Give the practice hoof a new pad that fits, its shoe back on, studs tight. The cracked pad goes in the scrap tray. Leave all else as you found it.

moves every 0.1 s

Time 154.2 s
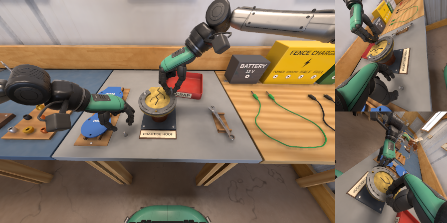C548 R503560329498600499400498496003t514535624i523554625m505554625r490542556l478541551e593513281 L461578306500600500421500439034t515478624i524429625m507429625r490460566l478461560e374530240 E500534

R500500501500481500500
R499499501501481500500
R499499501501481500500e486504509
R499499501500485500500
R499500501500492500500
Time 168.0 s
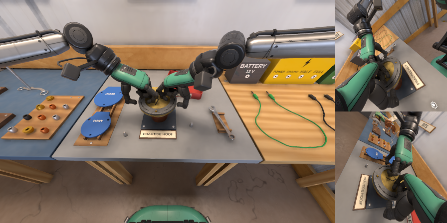C548 R504568320495600503412494547019t517523606i517571607m506544574r490540566l478539560e603508271 L479567319505600501400505501018t517476606i517430608m506457574r490460566l479461559e389524267 E500534

hold
Rt500499500i500496501 Li500505500
Ri500496501 Li500505500
Rt500501499i500498500 Lt500503500i501505500
R501502499t501504499i501497499m500500498r500501499l501500498 Li501505500
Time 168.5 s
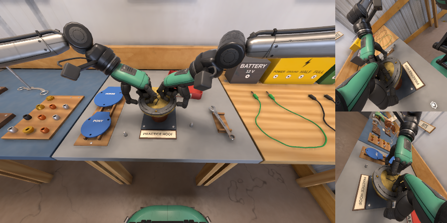C548 R504567320495600503412494547017t516523606i517567608m506544574r490540566l478539560e603508271 L479567319505600501400505500012t517474606i518436608m506457574r490460566l479461559e389524267 E500534

Rt501505499i501496499r500501498 Lt500497499i500503499
Rt501504499m500500497r500500498l500500498 Lt501488496i501509495m500500498r500500498l500499498
Rt500505499i500496499r500500497l500500498 Lt502482493i503514491m500500497r500500497l501500497
Rt500506499m500500498 Lt501482492i503516490m500500497l501500497
Rt501506498i501495499m500500498r500501498l500500498 Lt502482492i504518490m500500497r500500497l501499498
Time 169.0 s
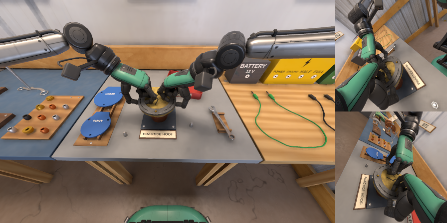C548 R504568319495600502412494547012t517527606i518564606m506544571r490540563l479540557e603508271 L479567320505600501400505500010t519472606i521437608m506457571r490460563l479461557e389524267 E500534

Rt501507498 Lm500500497r500500497l500500498
Ri501494498m500500498r500501499 Lm500500497l500500498
Rt501507497i501493498r500500499 Lt501482491i504517490m500500497r500500497l500500498
hold
Rt501509496i501492497m500500499r500500499l501501499 Lm500500497r500499497l500499498
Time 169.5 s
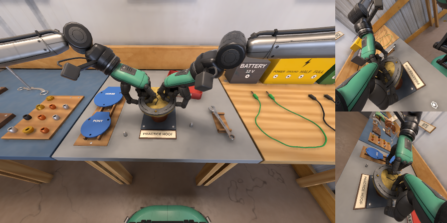C548 R504568320495600503412494547011t517528607i519564607m506544568r490541561l478540555e603508271 L479567320505600501400505500008t518471607i518438608m506457566r490460559l479460554e389524267 E500534

hold
R499499501t501510495i501491496r500501498l500501499 L501498499
R499497501 L501496499m500499498r500499499l500499499
R499494501t501511495i501490496m500501499l500500499 L501493499
R499491500 L501491498
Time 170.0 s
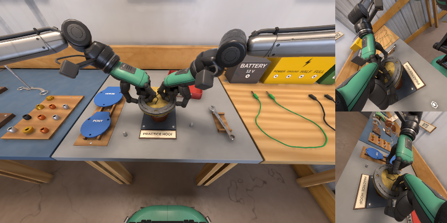C548 R504567319495600502412495547011t517528607i518564607m506544567r490542559l478541554e603508271 L479566319505600501400505500008t518470607i518438608m506456563r490459557l478459552e389524267 E500534

R499488500t502512494i502489494m500500498r500500499 L501489498t500483491i504518489m500499499r499499499l500499499
R499487500 L501488498
R499486501t502513493i502487493l500501499 L501487498
R499486500 L501487498
R499486500t502514493i502486492m500501499r500501499 L501486498
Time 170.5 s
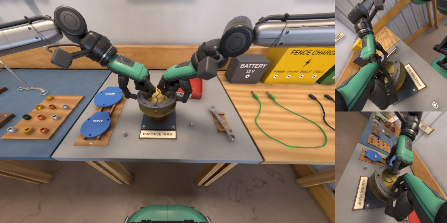C548 R504562319495600502412494547010t516529606i518564608m506544565r490542558l478541553e604507270 L479561319505600501400505500009t518470607i518438608m506455562r490458556l478458551e389522267 E500534

R502486502 L503486500
R514488508 L515488506
R528490516500500500500t502516492i503485491m500500499r499500499l500500499e512505490 L529491513
R540494522500498500500 L541494518500498500500
R545496526500496500500t503517492i504484490m500500499r500501499 L546496520500496500500e536488528
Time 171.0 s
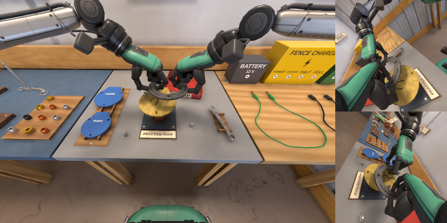C548 R513558325495600502411494546011t516529606i518564608m506545564r490542557l478542552e608510267 L488557324505600500400505499009t518470607i518438608m506455562r490458556l478458551e397520274 E500534

R547499527500494499500 L548499520500494500500e537488525
R546501527500492499500 L548500519501492500500
R545501527500490500500 L548501519501491500500
R545502526500489500500 L548502520501490500500
R545502526501489500500e498507505 L549502520501490500500e545491517
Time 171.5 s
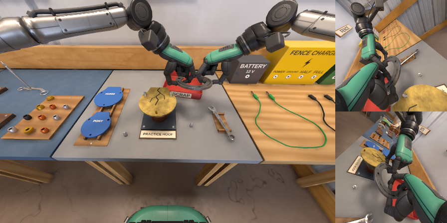C548 R539559341494600501405494532008t518530607i529561607m506545563r490543557l478542552e612518265 L515558335504600501402504483008t519470607i518439608m506455562r490458556l478458551e416516286 E500534

R545502526501490499500 L549502520501490500500e545491513
R544501526500490499500t503516491i492486490m500500499r499500499l500500499 L549501520501491500500e548494511
R543504526500489499500 L548503520501491500500e551499510
R541509525500490499500 L546509520501492500500e550504507
R538519522500491499500 L542519519501493500500e548510505
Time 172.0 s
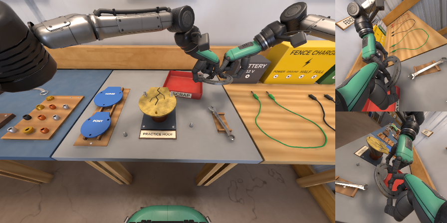C548 R560562353494600501402494518008t518530607i529561607m506545563r489543556l478542551e608521271 L536561344504600502405504469008t519470607i518439608m506455562r490458556l478458551e440514291 E500534

R531530517t504516491i492485490 L534530516500495500500e542517504
R523538512 L526539513
R518543509501498499500 L521544510501499500500e527534503
R516544509t507515491 L519545508e525541501
R513541508 L516542506e522540498
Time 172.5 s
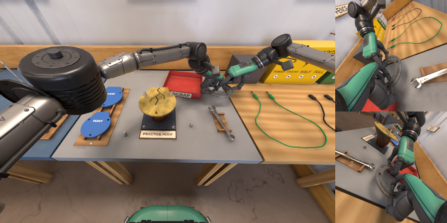C548 R574584360494600500401494512008t517531607i522563608m506545563r489543556l478542551e602530278 L550583352504600502407504465008t518470607i518439608m506455562r490458556l478458551e457529293 E500534

R510536506 L512537504t499483491r500499499e519532497
R505527504 L507528501
R501518502 L503518499
R498508501 L501508498
hold
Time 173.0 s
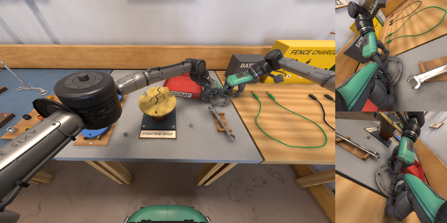C548 R576594362494600501401494512008t518530606i522563607m506545563r489543556l478542551e599536280 L553594353504600503407505464008t517470607i518439608m506455562r490457556l478458551e462539292 E500534

L501500497
hold
Rt505512494i498487492 Lt500487493i503514492
Rt502504498i499495498 Lt500495498i501505498
Rt500499500i501500500 Lt500501500i500499500
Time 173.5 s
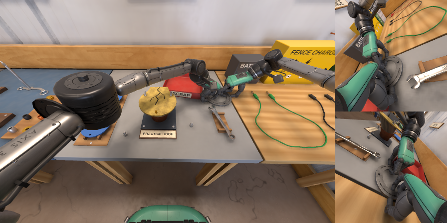C548 R576594362494600501401494512009t518530606i520564608m506545563r489543556l478542551e599536280 L553594353504600503407505464009t517471608i518438609m506455562r490457556l478458551e462539292 E500534

Rt500499500i502500500 Lt500501500
Rt500498500i501501500 Lt500502500i500498500
R499500500t500497501i501502500 Lt500502500i500498500
Rt499494502i500506500m500500502r500499501l500499501 Lt500505500i499493499m500501502r500501501l500501501
Rt499492500i498507500m500499506r500499502 L500499500t500508499i499492499m500501506r500501502l501502505
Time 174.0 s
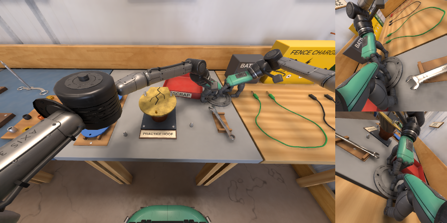C548 R576594362495600501401495512015t517526607i522568608m506545564r489542556l477541551e599536280 L553594352504600502407505465016t516476608i517433608m506456563r490458556l478458551e462539292 E500534

Rt499492500m500498507r500498506l501498505 Lt500508499r500501505l500501503
Rt499494500i496503500m500499507r500499504l501499504 Lt500502499i499496500m500500506r500501504l501502505
Rm500500506r500499507l502498504 Lt501498499i500499500m500500506r500501506l500500503
Rl501499503 Lm500500505r500501505
Ri499500500r501499503 Lt500498500r500501504l500500502
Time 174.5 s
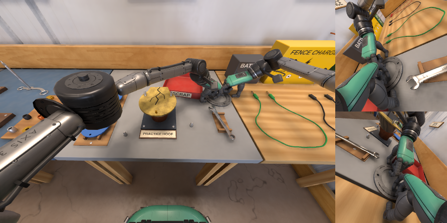C548 R576594362495600501401495512023t516520606i517572608m506543574r490540565l479538557e600536280 L553593352504600502407505465022t517479606i517428608m506456573r490460564l478460557e463539292 E500534

R501499500t500499501r500500502l500500502 L500498500m500500502r500500502
R501497500t500500501r500500501 L500497500
R500493500 L500493500r500500501l501500501
R499489500t501502500l500501501 L500490500
R499484499 L500484499
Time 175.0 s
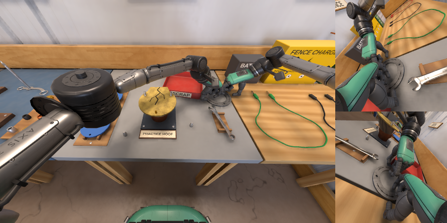C548 R576591362495600501401495513022t517521607i517572608m506543574r490540566l478539559e600535280 L553590352504600502407505465021t517478607i517428608m506456574r490460566l479460559e462538292 E500534

R500481499 L499481499l500501501
R500486500 L499486500
R500494500l501500500
hold
hold
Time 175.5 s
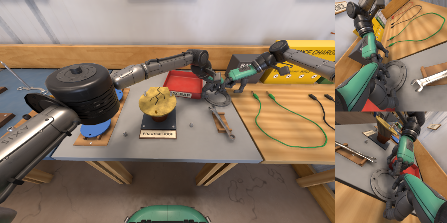C548 R576587362495600501401495512021t517522607i517572608m506543574r490540566l479539559e600533279 L553586352504600502407504465021t517478607i517428608m506456574r490460566l478461560e462535292 E500534

R500484500 L500485499
R499468499500501500500e502484497 L499470499500499500500
R496457497498506501500e506479494 L494460497499495499500
R493457496496511502500e510480490 L489461494498490497500e477475502
R490462496495515503500 L484468493498485497500e469473502
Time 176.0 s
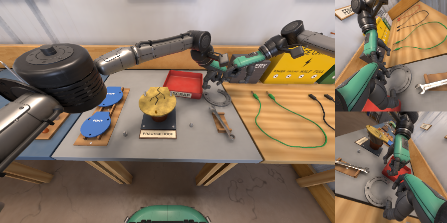C548 R574570361493600498403494523021t517522607i517572608m506543574r490540566l479539559e602527278 L550571351506600502411506456021t517478607i517428608m506456574r490460566l478461560e457528293 E500534

R488467496495518504500 L482475492498483496500e468474501
R488471495495519504500 L482480491497483496500e469477498
R488472494494518504500 L482481491497483496500
R486474493495518503500 L482480492497482496500
R482479490495519503500 L481480492497482496500
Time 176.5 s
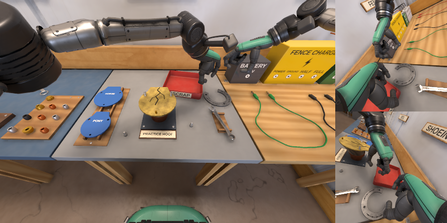C548 R567556358486599493416492554021t517522607i517572608m506543574r490540566l479539559e609520270 L541561347513599500429510430021t517478607i517428608m506456574r490460566l478461560e441515292 E500534

R476486486496519504500 L481480491497482496500
R472492482496519504500 L481481491497483496500
R469497480496519503500e513493479 L476483490497483496500e476479488
R467499479496519503500e510492481 L469486488497483496500e473480487
R465499478497519504500e508492484 L459491486496483496500e464485484
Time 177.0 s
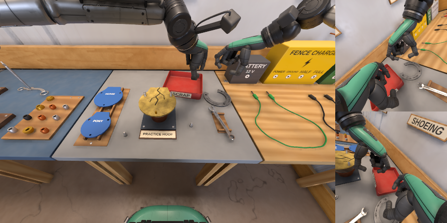C548 R552553348477597492439492579021t517522607i517572608m506543574r490540566l479539559e616517260 L528553342520598501455511411021t517478607i517428608m506456574r490460566l478461560e429505286 E500534

R466500478497519504500 L452496484495485496500e456493482
R466499479496519503500 L449499484495486496500e454496479
R466499479496519503500 L449500483496487496500e455500477
R465499478496519503500 L449501483496487496500e457503475
R466499478496519503500 L448500484495487496500e457506472
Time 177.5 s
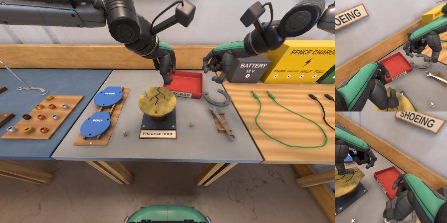C548 R536553338471596495466494594021t517522607i517572608m506543574r490540566l479539559e617511255 L505552335527596501477507403021t517478607i517428608m506456574r490460566l478461560e406503275 E500534

R466499478496519503500 L448500484495487496500e458510470
R466501478496519503500 L449501483495487496500e462512469
R463505477497518503500 L451507482496489497500e464515467
R462511477497515503500 L454513481497491498500e467520467
R466518479498509502500 L463520483498495499500e473521471
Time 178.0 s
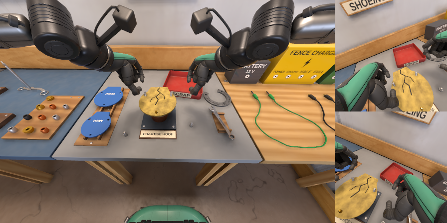C548 R516556326465594501499499600021t517522607i517572608m506543574r490540566l479539559e609501260 L477555325534594501499502400021t517478607i517428608m506456574r490460566l478461560e387510259 E500534

R473521483 L474521486
R485515490499501501500 L487515491499500500500
hold
R501500500
hold
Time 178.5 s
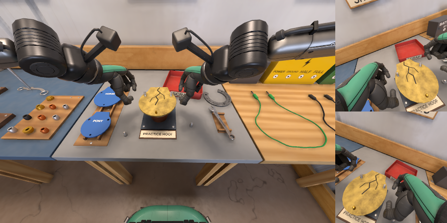C548 R510561322465593501500499600021t517522607i517572608m506543574r490540566l479539559e605500264 L472560322535594501499501400021t517478607i517428608m506456574r490460566l478461560e381516252 E500534

R500502500 L500502500
R499513500 L500513501
R500524500 L501524501
R500527500 L502527501
R498521500 L503521501
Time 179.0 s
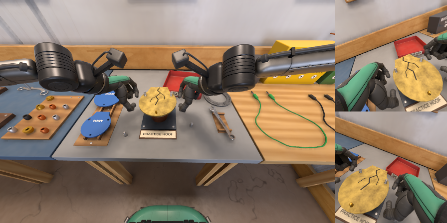C548 R510570322464593500500500600021t517522607i517572608m506543574r490540566l479539559e605503266 L473569322534594500499501400021t517478607i517428608m506456574r490460566l478461560e381518253 E500534

R496511500 L504512500
R494503500 L505504499
R494499500 L506499500
R494500500 L506499500
R496499500 L504499500
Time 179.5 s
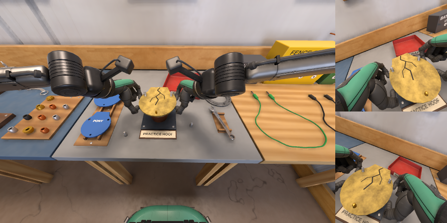C548 R507572323464593500500500600021t517522607i517572608m506543574r490540566l479539559e602503269 L476571322534594501499501400021t516478607i517428608m506456574r490460566l478461560e383518256 E500534

L502499500
R499496499 L501496500
R500494499 L501494499i500501500
R500492500t500501499 L501492499
R499491500i500499500e498494498 L502491499t501500499e503493499
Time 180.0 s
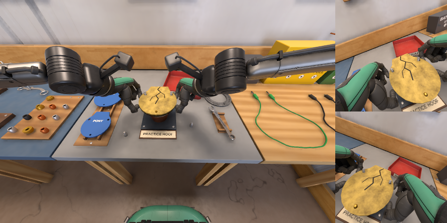C548 R507570322464593500500500600021t515521607i517572608m506543574r490540566l479539559e602503269 L476569322535594500500501400021t515478607i517428608m506456574r490460566l478461560e383518256 E500534

L502493500t502499499i500501499
Lt503499499
R499497500500500500500t503501499 L502496500501501500500
Rt504502499 Lt502499499i500502498
Ri500499499
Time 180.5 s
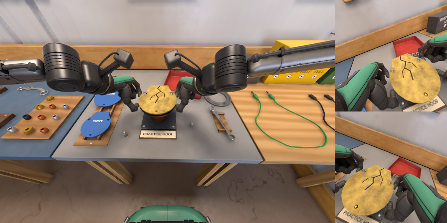C548 R507569322465594500500500600021t514522607i517572608m506543574r490540566l479539559e602501268 L476569322534594500499501400022t516478606i516427608m506456574r490460566l478461560e383516256 E500534

Rt505502499 Lt502499500i500503499
Ri500498499
R499497499t505502499 L502498499
R499493499t506502498 L502495499t501497500i501503499m500500498r500500499l501500499
R499490500 L502491499t501495499i501505498m500500497r500500497l501500497
R499486500t505502499 L502488499i501504499m500500497
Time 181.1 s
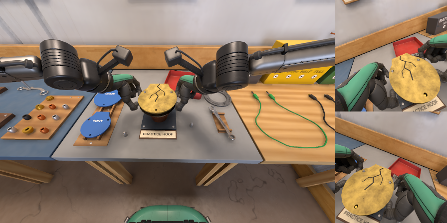C548 R507567322464593500500500600019t519523605i517571607m506543574r490540566l479539559e602501268 L476567322535594501499501400019t516476606i517430607m506456573r490460565l479461559e383516255 E500534

R500488499500501499500i500501500 L501488499500500501500t501497500m500500497r500500497l501500497
R500487499t498499501 L501488499500500502500t500503501i500497501m500500503r500500502l500500502
R501488503500500498500t497499501 L502488503t500504501i499496501r500500502l500500502
R507492515t497499501 L507491514500500501500t500504501i499497501m500500503
R513496526e500501500 L512495527500500501500r500500501l500500501
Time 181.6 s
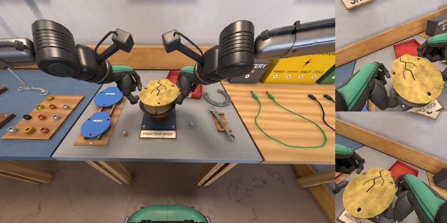C548 R508562325467594501501499600020t518523606i517571607m506543574r490540566l479539559e602499267 L477561325533594501499501400020t517477606i517429607m506456574r490460565l479461559e385513258 E500534

R518498535500500499500 L517498536t500502500l500500501
R519498539501500499500 L519499539501500501500t500501500e526489527
R520500540502500499500i500500501 L518500539502500501500
R519502539503500499500 L518501540503500501500
R519504538504501499500e497506507 L518504540504500501500
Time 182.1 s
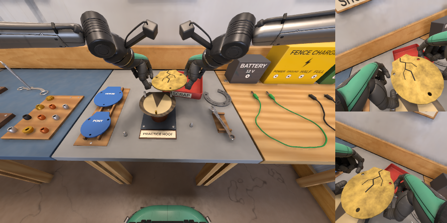C548 R517561344468595502500498600020t517523606i517572608m506543574r490540566l479539559e602503269 L486561344531595502498502400022t517479607i517428608m506456574r490460566l479461559e398509271 E500534

R519506537505502499500e496505507 L518506540505501501500t500499500
R519509536506504498500e496507508 L518510540506503500500
R519513534507505498500i500500499e495508509 L518514540507504500500
R518517532508506498500 L518517540509506500500
R518519530508508498500e497515510 L518519540509507500500t500499500
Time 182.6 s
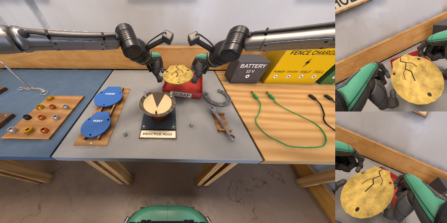C548 R527567363471595514506488599020t517523606i517572608m506543574r490540566l479539559e599506274 L496567365530595509492512401021t516478607i517428608m506456574r490460566l479461559e412513283 E500534

R518520529508509498500e498522512 L518520539509507500500
R518520529509508498500i500499500e498521511 L517520538510506500500t501499499
R515521526509507498500 L514521534510505500500
R511522521508505498500 L511523528509504500500
R507522516507503498500 L507522520508503500500e516517507
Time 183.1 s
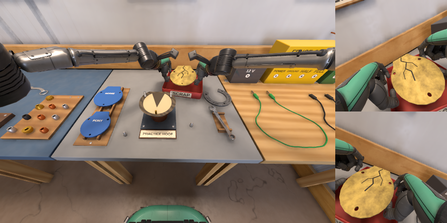C548 R535578377477593530518474595020t517523606i517571608m506543574r490540566l479539559e597516279 L504577383532593520482526405020t517478606i517428608m506456574r490460566l479461559e424523290 E500534

R504522511507502498500 L504522514508501500500e510516504
R502521508507501498500 L501522510507500499500e506518503
R501519506506500498500 L501521507506500499500e503519502
R501511504 L500512504t500499500
Ri500501500
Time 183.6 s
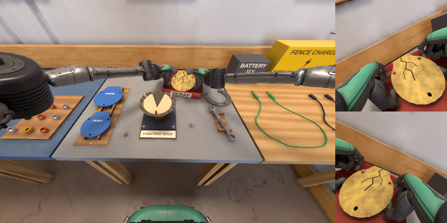C548 R536588382480590539518464592020t517523606i517571608m506543574r490540565l479539559e596523282 L506588388533590529480536409020t517478606i517428608m506456574r490460566l479461559e428531292 E500534

L500498500501499500500
R500500499 L500499499
Rr500500501
hold
R500500500 Lt499500500
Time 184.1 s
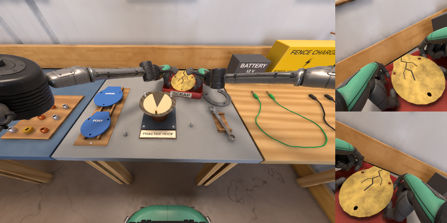C548 R536588382481590539518464592020t517523606i517572608m506543574r490540566l479539559e596523282 L506587388532590530481537409020t517477606i517428608m506456574r490460566l479461559e428532292 E500534

R503500500r500499501 L497499500
R506500499 L494499501
R507500498 L493499502
R507499498 L493498502
R505494499 L493494501
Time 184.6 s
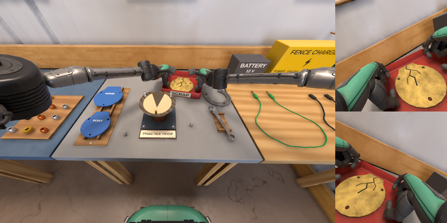C548 R539588382481590539518464592020t517522606i517572608m506543574r490539567l479539560e597524281 L504587389532590530481537409020t517477606i517428608m506456574r490460566l479461559e426531292 E500534

R504487500r500501500 L495488500
R503479499e503487495 L496479500t499501501
R502474499e502485495 L498474500
R501480499e501490497 L500481499t500501500
Re500496499
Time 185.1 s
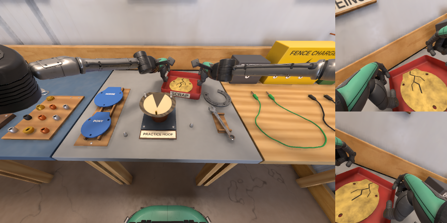C547 R540579382480590540518464591020t517523606i517572608m506543574r490540567l479539560e599519279 L502578389532590530481537409021t516478607i517428608m506456574r490460566l479461559e425526291 E500534

hold
L500499501
R497500499 L497499499
R485497496499498500500 L485496493498499499500
R470494494497496500500 L470494488496497497500
